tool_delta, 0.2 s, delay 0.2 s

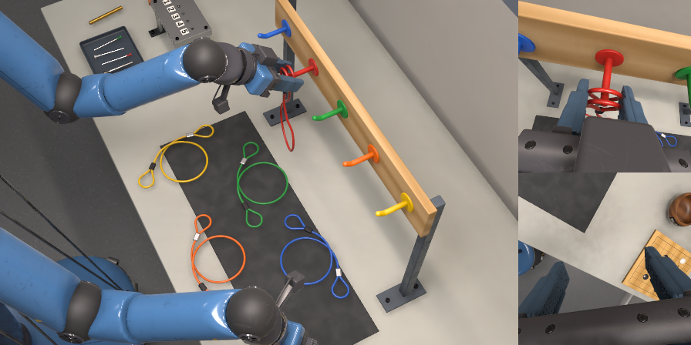R 25 1286 432, 24 97 9, 91 -19 -37, 94. L 38 1205 955, 68 64 34, 45 0 -89, 39. Camera 2348, -2 85 52, 100 2 0

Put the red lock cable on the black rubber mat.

R500500500 L476500460500500500497
